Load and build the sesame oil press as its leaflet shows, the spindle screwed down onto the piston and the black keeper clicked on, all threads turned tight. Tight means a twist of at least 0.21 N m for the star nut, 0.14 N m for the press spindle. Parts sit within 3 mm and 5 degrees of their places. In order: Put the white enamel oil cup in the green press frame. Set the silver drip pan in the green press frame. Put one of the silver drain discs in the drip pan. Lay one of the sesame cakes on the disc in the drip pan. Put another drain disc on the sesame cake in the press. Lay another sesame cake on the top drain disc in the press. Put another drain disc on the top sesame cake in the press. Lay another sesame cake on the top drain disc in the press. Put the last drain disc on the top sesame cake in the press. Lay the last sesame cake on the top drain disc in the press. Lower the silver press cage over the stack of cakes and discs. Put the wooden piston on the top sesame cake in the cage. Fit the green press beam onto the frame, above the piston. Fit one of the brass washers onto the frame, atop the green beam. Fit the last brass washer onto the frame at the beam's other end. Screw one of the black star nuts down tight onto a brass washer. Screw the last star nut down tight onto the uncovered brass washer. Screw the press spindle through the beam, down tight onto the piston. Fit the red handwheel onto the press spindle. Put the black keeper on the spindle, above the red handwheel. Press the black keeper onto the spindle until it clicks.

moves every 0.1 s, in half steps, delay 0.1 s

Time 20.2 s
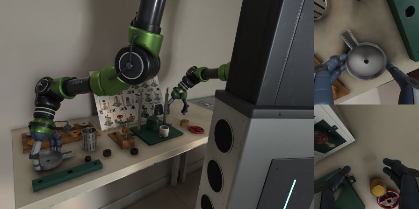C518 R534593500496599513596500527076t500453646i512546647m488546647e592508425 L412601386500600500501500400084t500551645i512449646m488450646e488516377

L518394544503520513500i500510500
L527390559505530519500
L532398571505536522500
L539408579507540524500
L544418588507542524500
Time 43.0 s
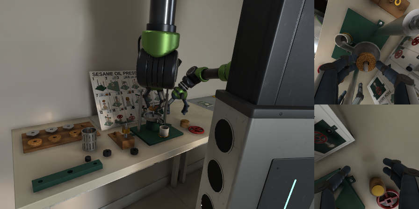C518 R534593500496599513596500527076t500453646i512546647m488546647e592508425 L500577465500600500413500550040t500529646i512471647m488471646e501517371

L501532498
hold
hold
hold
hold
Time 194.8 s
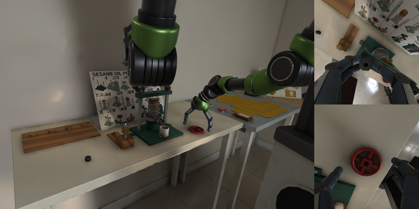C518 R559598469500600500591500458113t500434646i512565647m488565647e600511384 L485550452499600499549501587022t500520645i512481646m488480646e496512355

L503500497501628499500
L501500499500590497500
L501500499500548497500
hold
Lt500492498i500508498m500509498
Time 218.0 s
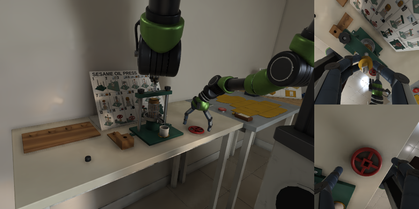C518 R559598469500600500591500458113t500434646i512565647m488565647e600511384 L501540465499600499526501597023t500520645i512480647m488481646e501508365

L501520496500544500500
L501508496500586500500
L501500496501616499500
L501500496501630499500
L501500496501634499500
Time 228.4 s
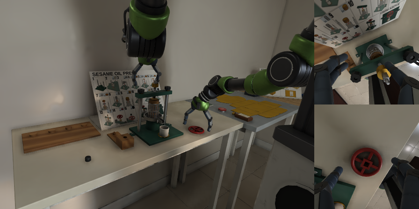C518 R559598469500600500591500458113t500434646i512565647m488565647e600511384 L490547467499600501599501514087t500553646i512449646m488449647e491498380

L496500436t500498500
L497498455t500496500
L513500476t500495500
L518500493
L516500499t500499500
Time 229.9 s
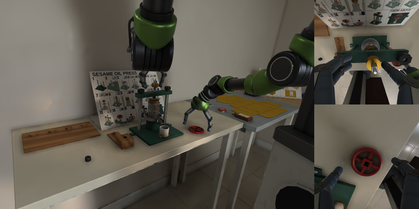C518 R559598469500600500591500458113t500434646i512565647m488565647e600511384 L498547463499600499581502558065t500542645i512460646m488459647e496506369

L513498510503374500500t500488500i500512500m500512500
L504496504504410499500t500488500i500512500m500512500
L501496501504452499500t500488500i500512500m500513500
Lt500488500i500512500m500513500
L500500497t500497499i500502499m500502499
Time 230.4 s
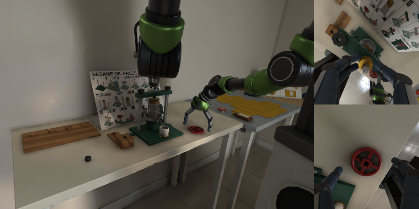C518 R559598469500600500591500458113t500434646i512565647m488565647e600511384 L500547465500600499526501597030t500524646i512477647m488477647e501508364

Lt500491496i500507497m500507497
Lt500482492i500513495m500515494
Lt500476488i500519493m500520492
Lt500477490m500519493
Lm500520493
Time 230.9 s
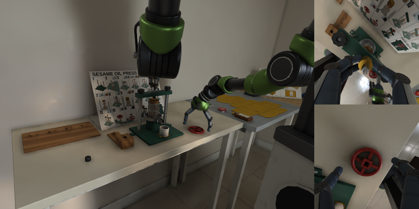C518 R559598469500600500591500458113t500434646i512565647m488565647e600511384 L500547465500600499526501597022t500519644i512481645m488480646e501509363

Lt500483494i500513496m500515495
Lt500485495i500511497m500514496
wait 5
L501496496
hold
hold
L503496494500532500500t500480492i500515495m500516494
L503496494500566500500t500478490i500517494m500518493
L504496496500592500500t500477489m500519492
L503496494500600500500m500519493
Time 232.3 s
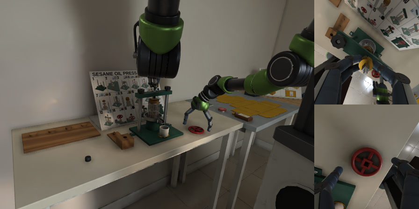C518 R559598469500600500591500458113t500434646i512565647m488565647e600511384 L500547465499600499540501592022t500520644i512481646m488480646e500508364

L503496494500600500500
L503496494501602499500
L501496493501602499500
L501496493501598499500
L501496496501570499500t500478490i500519492m500517493
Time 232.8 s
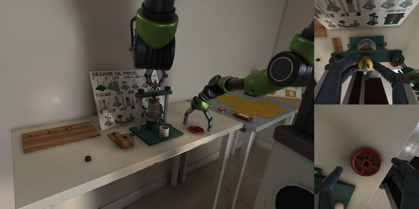C518 R559598469500600500591500458113t500434646i512565647m488565647e600511384 L501547464498600500590501543021t500519644i512480646m488481646e497504372

hold
hold
L499496501
L499496501500502500500t500479491i500522492m500514495
hold
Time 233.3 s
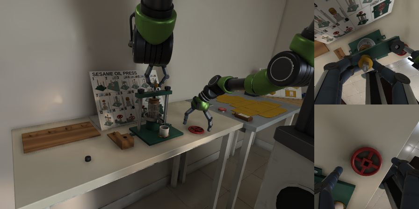C518 R559598469500600500591500458113t500434646i512565647m488565647e600511384 L501547464499600501599501514020t500519644i512479646m488483645e496502376

Lt500489496i500512496m500507497
L499498501t500499500i500501500m500500499
Lt500501500i500499500m500498500
Lt500503500i500498500m500497500
Lt500503500i500497500m500497500
L500498500t500508500i500493500m500491500
L500496500500478500500t500509501i500494500m500489500
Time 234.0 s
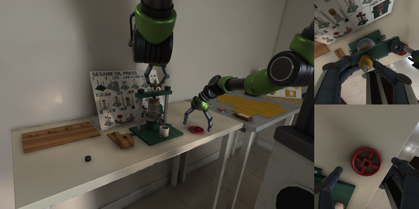C518 R559598469500600500591500458113t500434646i512565647m488565647e600511384 L501547464499600501599501513027t500522644i512476646m488480646e496502376

L499496499500442500500t500507501m500491501
L500498497500408500500m500496501
L500498497500390500500
L501498499501404499500
L501498499501440499500
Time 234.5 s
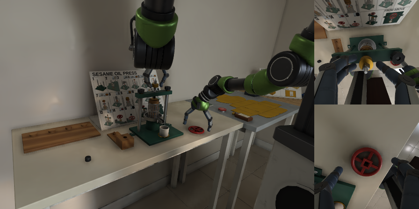C518 R559598469500600500591500458113t500434646i512565647m488565647e600511384 L501547464499600500584501554043t500531645i512470647m488470647e497505370

hold
L500498500
hold
hold
Lt500497500i500504500m500504500
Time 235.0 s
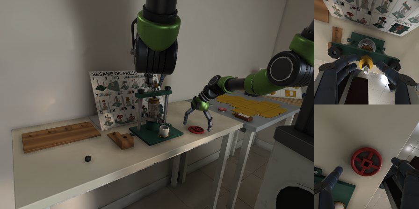C518 R559598469500600500591500458113t500434646i512565647m488565647e600511384 L501547465499600500568501574043t500531645i512470647m488470647e498507367

Lt500489500i500512500m500512500
Li500512500m500512500
Lt500489500i500511500m500512500
Lt500495499i500505499m500505499
Lt500488495i500510496m500509496
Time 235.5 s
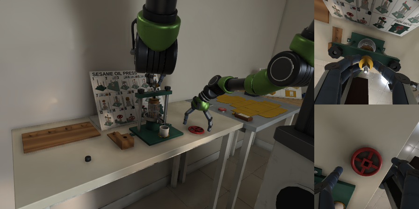C518 R559598469500600500591500458113t500434646i512565647m488565647e600511384 L501546464499600500568501574024t500521645i512480647m488480647e498507367

Lt500480490i500516493m500515493
Lt500479490i500517493m500516493
Lt500479491i500518493m500517494
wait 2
L500498497500524500500
L501498496500550500500
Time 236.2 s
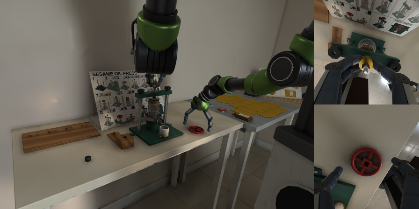C518 R559598469500600500591500458113t500434646i512565647m488565647e600511384 L501547465499600500568501574021t500519644i512481646m488482646e498507367

L501498496500572500500t500478491i500519493
L501498496500578500500t500476489i500521492m500518493
L499498499501582499500i500523491
L497498500501576499500m500515494
L497498503501556499500i500525490m500513494
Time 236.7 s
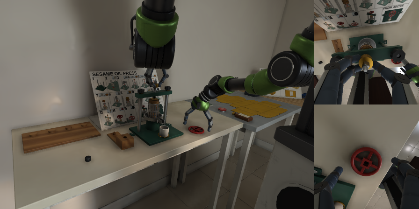C518 R559598469500600500591500458113t500434646i512565647m488565647e600511384 L501547464499600500593501537019t500519644i512478647m488486645e497504372

hold
L499496507i500526490m500509496
hold
hold
R500512503t500508500i500492500m500492500 L499498507t500489496i500514496m500504498
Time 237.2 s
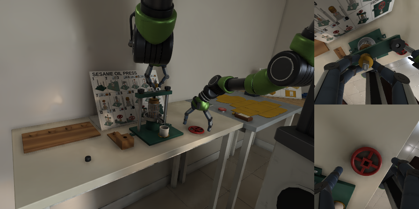C518 R559598469500600500591500458113t500434646i512565647m488565647e600511385 L501547463499600500599501514017t500518643i512478647m488489645e496502376

R501522504500502500500t500512500i500488500m500488500 Lt500501500i500501500m500500499
R501530504t500512500i500488500m500488500 Lt500502500i500499500m500498500
R501528501t500511500i500488500m500488500 L499496507t500503500i500498500m500497500
R500518500t500501500i500499500m500499500 L499480507t500503500i500497500m500496500
R500508500t500506500i500495500m500496500 L497460506t500509501i500493500m500486501
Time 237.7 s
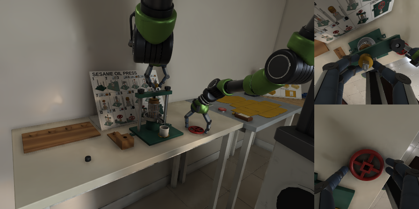C518 R559602470500600500590500457085t500449646i512550647m488550647e599510387 L501547463499600500599501514023t500521644i512475647m488487645e496502376

Rt500511500i500492500m500492500 L490444496t500515501i500487499m500476501
Rt500516499i500488500m500488500 L482444476t500514501i500490499m500476500
Ri500489500m500488500 L461462443500498500500t500509501i500494500m500487501
Rt500514499i500487500m500486500 L442486416500494500500m500497500
Ri500486500 L430518401500492500500m500503500
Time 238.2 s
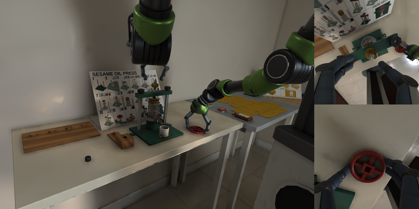C518 R559603470500600500590500457078t500453645i512548647m488549647e599510388 L497538459499600501599501514057t500536645i512464647m488461646e495502375

R499496496 L427540398500490500500
R497480497i500487499 L428560402500490500500
R494458497500498500500 L430574406499490499500
R480428494500490500500 L432582412497490500500
R465404487500480500500 L434586413499490501500
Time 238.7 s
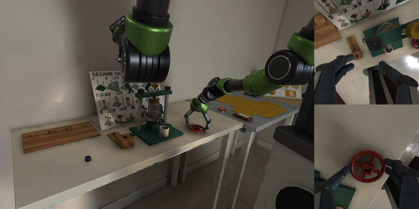C518 R558599470500600500591500458078t500453645i512547646m488548647e599511386 L481548439500600501598500521056t500537645i512463647m488464646e493511356

R448390481500470500500 L435586415499490501500
R436384481500462500500 L435588415500490500500
R431386479497456500500 L435586415500490500500
R427386480497454500500 L434586413500490500500
R425388481497454500500 L432584415500490500500
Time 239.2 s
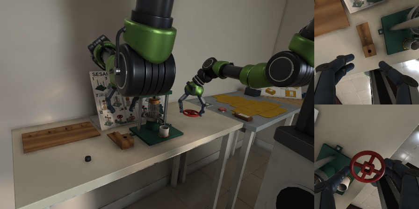C518 R546576466501600500598499481078t500453645i512547646m488548647e598511383 L467567421500600501596499528056t500537645i512463647m488464646e494515342

R425386481499456501500 L434584413499490501500
R427386483499456501500 L434582413499490501500
R427386483500454500500 L434582413499490501500
R425386487500454500500 L437584416500490500500
R422388490500454500500 L442584422500492500500
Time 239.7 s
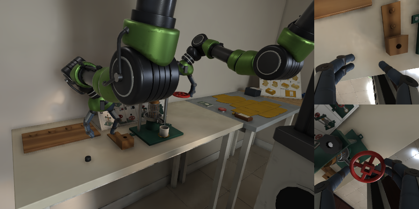C518 R530552463501600500599499515078t500453645i512547646m488548647e590508389 L453585403501600500594499535056t500537645i512463647m488464646e495516335

R417394495499456501500 L455572440
R409406500499456501500 L470556459
R400430507499460501500 L485534479
R397458512500464500500
R414490512500476500500
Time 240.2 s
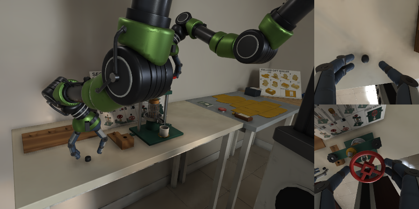C518 R511533463500600500589500545078t500453645i512547646m488548647e577498401 L445598393501600500593499538056t500537645i512463647m488464646e492516334

R441512508500486500500
R470518504
R490510501500498503500
hold
hold
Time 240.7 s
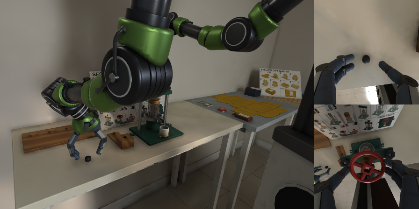C518 R500535465500600500585500553078t500453645i512547646m488548647e568490407 L444599393501600500593499538056t500537645i512463647m488464646e492516334

hold
hold
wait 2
R506496497 L503498500
hold
hold
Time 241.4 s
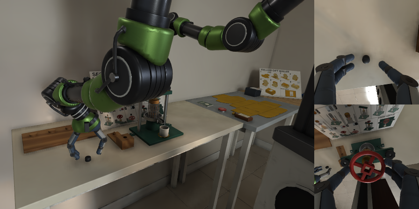C518 R500535465500600500585500553078t500453645i512547646m488548647e569490407 L444599393501600500593499538056t500537645i512463647m488464646e492516334

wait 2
R500500497500502497500
R499504496
R499512496500502497500
R500520497
R501522499
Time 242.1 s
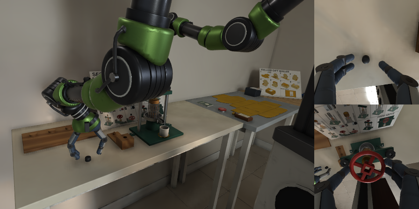C518 R500536464501600499585499552078t500453645i512547646m488548647e568490406 L444599393501600500593499538056t500537645i512463647m488464646e492516334

R504518499
R504514499
R504512499
R501516499
R503518497
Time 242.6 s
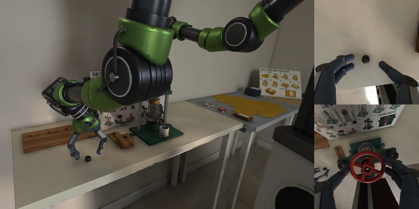C518 R500540464502600499586499552078t500453645i512547646m488548647e568490406 L444599393501600500593499538056t500537645i512463647m488464646e492516334

hold
R504506499
hold
hold
hold
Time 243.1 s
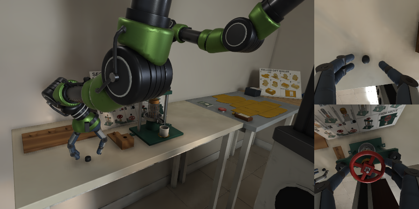C518 R500542465502600499586499552078t500453645i512547646m488548647e568490406 L444599393501600500593499538056t500537645i512463647m488464646e492516334

R503500497t500507500i500494500m500494500 L503508500501498501500t500492500i500509500m500508501
Rt500501500i500500501m500500501 L504518499500498503500t500488500i500512500m500512501
Rt500499500i500502500m500502500 L503524497t500488500i500513499m500512500
R503498497t500497500i500503500m500503500 L503522497t500488500i500513500m500513500
R503482497t500496500i500503500m500503500 L501514499t500488500i500513500m500513500
R506462497500502500500t500491500i500507500m500507500 Lt500488500i500512500m500512500
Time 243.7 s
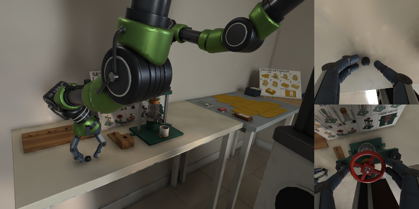C518 R500542464502600500586499552082t500451645i512549647m488551647e568490406 L445602393500600500592500539030t500524646i512477647m488477647e491515335

R518440485500506500500t500490500i500509500m500508500 Lt500496499i500503499m500503499
R537430466500512500500 Lt500493497i500505498m500506498
R562430444500520500500 Lt500490496i500507497m500508497
R582438427501526501500 Lt500490496m500509497
R596450416501530501500
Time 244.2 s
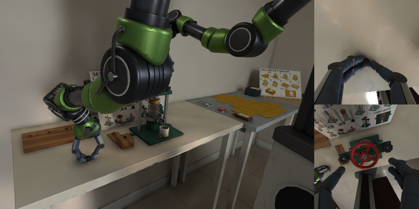C518 R505531460501600500589499546101t500440645i512558647m488559647e572495402 L444603393500600500592500539012t500514644i512486646m488485646e491515335

R602462410500532500500 L504494499t500492497
R602482410500532500500 L506480500i500507497
R598504414500530500500 L507460507
R575526434499522501500 L521436524
R551536455497514500500 L535416544
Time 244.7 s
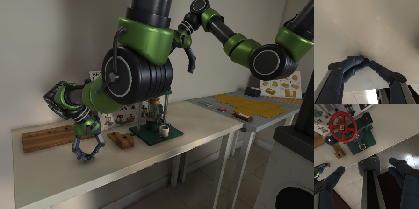C518 R525525442500600501597500526102t500440645i512559647m488559647e587509385 L445600393500600500592500539011t500514644i512486646m488485646e492516334

R526528477499508499500 L551408560
R511516492 L558408570
L562410577
L563412581
L566412581
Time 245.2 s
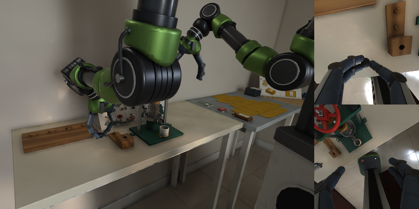C518 R531530437501600500598499519102t500440645i512559647m488559647e593512377 L455582405499600500592501539011t500514644i512486646m488485646e495516334

L568412579
L568412579
L566412581
L566414581
L565412579
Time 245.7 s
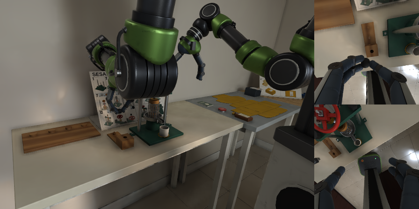C518 R531530437501600500598499519102t500440645i512559647m488559647e593512377 L468564423499600500592501539011t500514644i512486646m488485646e494515341

L565412579
L563410578
L566412578
L566412578
L568418582
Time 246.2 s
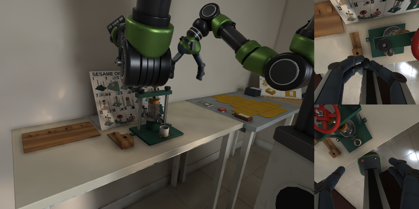C518 R531530437501600500598499519102t500440645i512559647m488559647e593512377 L482545440499600500592501539011t500514644i512486646m488485646e493512354

L570426585
L573446588
L572470587
L556498568
L538518544
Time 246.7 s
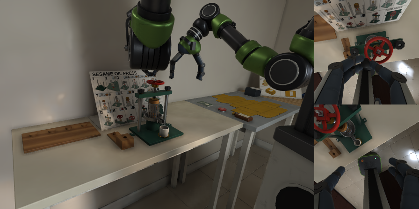C518 R531530437501600500598499519102t500440645i512559647m488559647e593512377 L496532459499600499592501539011t500514644i512486646m488485646e495504371

L520520520
hold
hold
hold
hold
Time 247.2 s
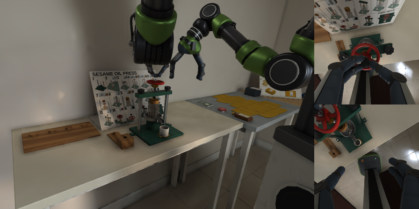C518 R531530437501600500598499519102t500440645i512559647m488559647e593513377 L501534465500600500592500539011t500514644i512486646m488485646e496502375

hold
hold
L499504499
L499508499t500493498i500507498m500509497
L499512499
L499512499
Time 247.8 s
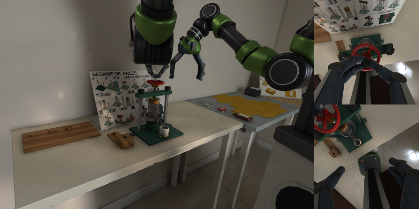C518 R531530437501600500598499519102t500440645i512559647m488559647e593513377 L501536465500600500592500539011t500514645i512486646m488486646e496502375

L501514499
L501514499
hold
hold
hold
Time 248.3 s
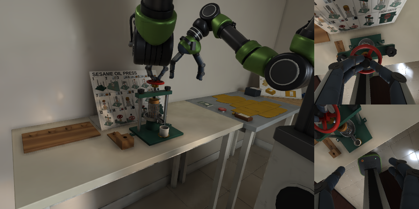C518 R531530437501600500598499519102t500440645i512559647m488559647e593513377 L501538465500600500592500539011t500514645i512487646m488486646e496503375

hold
L501500499t500496498i500503499m500504498
L501502499t500501500i500500501m500501500
Lt500502500i500498500m500499500
L501500499t500503500i500497500m500497500
L501492499t500503500i500496499m500496500
L500484497i500497500
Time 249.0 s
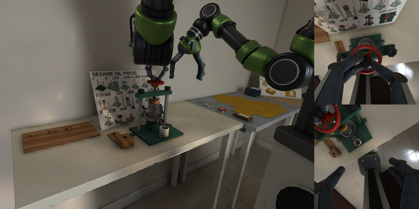C518 R531530437501600500598499519102t500440645i512559647m488559647e593512377 L501539465500600500592500539015t500517645i512485646m488485646e496503375

L499474496
L496470493t500501500i500499500
L497476494t500501500i500499500m500499500
L499486496t500501500i500498500
hold
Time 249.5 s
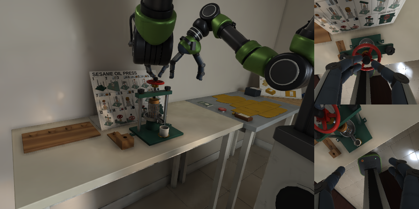C518 R531530437501600500598499519102t500440645i512559647m488559647e593513377 L500534464500600500592500539020t500519645i512482646m488481646e496502375

Lt500501500
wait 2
Lt500496500i500504500m500504500
hold
Lm500504500
Lt500496500i500504500m500504500
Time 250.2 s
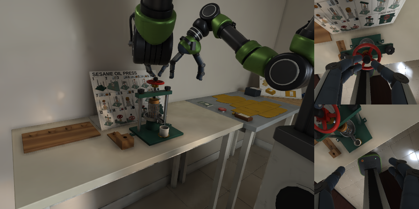C518 R531530437501600500598499519102t500440645i512559647m488559647e593513377 L500534464500600500592500539017t500518645i512483646m488483646e496502375

Lt500496500i500504500m500504500
Li500504500m500504500
Lt500496500i500504500m500505500
Lt500496500i500504500m500504500
Li500504500m500505500
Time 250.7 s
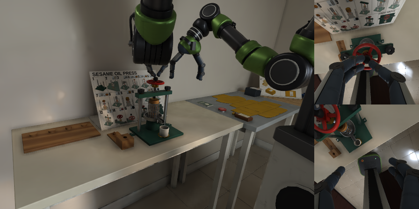C518 R531530437501600500598499519102t500440645i512559647m488559647e593513377 L500534464500600500592500539007t500513645i512488646m488489646e496502375

Lt500496500i500504500m500505500
Lt500496500i500504500m500505500
Lt500496500i500504500
Lt500498499i500502499m500502499
Lt500490495i500508496m500509496
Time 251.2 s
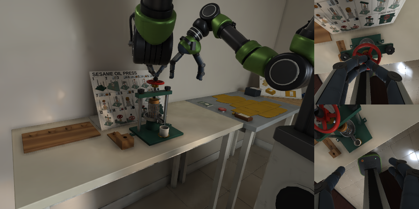C518 R531530437501600500598499519102t500440645i512559647m488559647e593513377 L500534464500600500592500539000t500507645i512494646m488495647e496502375

Lt500482490i500514493m500515492
Lt500481489i500515493m500517492
L500502497t500488494i500509496m500511495
L500510497t500495498i500504499m500505498
L500520497t500502501i500498501m500499500
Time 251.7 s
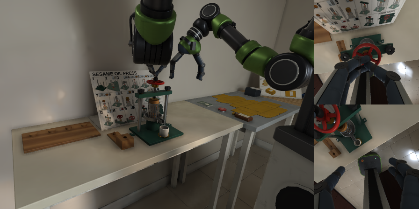C518 R531530437501600500598499519102t500440645i512559647m488559647e593513377 L500534464500600500592500539000t500502643i512498645m488498645e496502375

L501524499t500502501i500498501m500499500
L501532499t500498499i500502499m500503499
L500540497499500499500t500489494i500510495m500510495
L500542500t500481488i500517491m500517491
Li500517491m500518491
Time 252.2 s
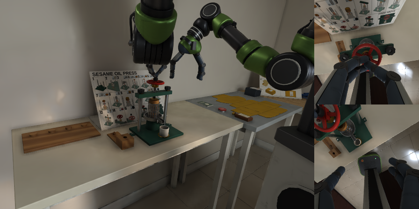C518 R531529436501600500598499519102t500440645i512559647m488559647e593512377 L500535464500600501592500539000t500503642i512496645m488497645e496502375

L501534499
L503518500t500483491i500515493
L503504500
L503492500
L503486500
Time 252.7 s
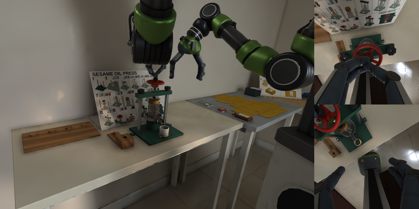C518 R531530436501600500598499519102t500440645i512559647m488559647e593512377 L500536464500600500592500539000t500500641i512498644m488499644e496502375

L504486499
hold
L503494494
hold
hold
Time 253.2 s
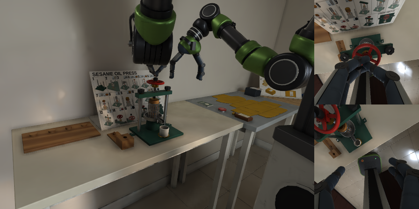C518 R531530437501600500598499519102t500440645i512559647m488559647e593513377 L500534465500600500592500539000t500500642i512498644m488499645e496502375

hold
Lt500485491i500513493m500514492
Lt500491495i500508497m500509496
L500500497t500497498i500503499m500504498
Lt500504501i500498501m500499501
